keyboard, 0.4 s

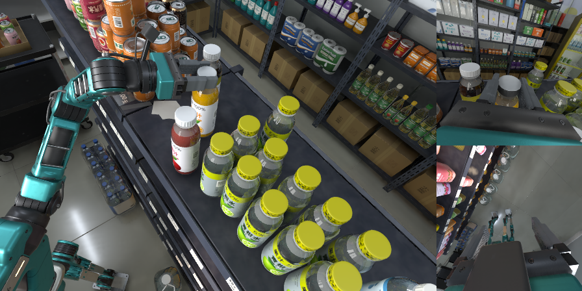R -89 745 -223, 0 100 0, -15 0 -99, 94. L 17 384 459, 92 17 35, 36 0 -93, 43. Camera 1980, 9 82 57, 99 -11 0

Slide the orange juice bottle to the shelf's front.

L> a66 f1 s33 x9
